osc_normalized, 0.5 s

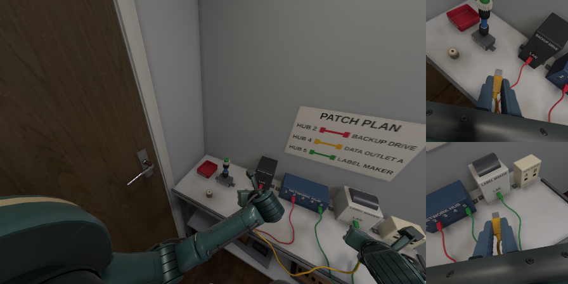R 484 -322 940, 71 -33 -62, -41 -91 0, 14. L 497 47 949, 64 28 -72, 39 -92 0, 14. Base. Camera 111 35 1436, 77 33 -55, 39 -92 0

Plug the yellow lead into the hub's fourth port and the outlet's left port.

[0.063, -0.165, 0.050, 0.003, 0.013, 0.530, 1.00, -0.021, -0.501, 0.027, -0.006, 0.006, -0.451, 1.00, 0.000, 0.000, 0.000]
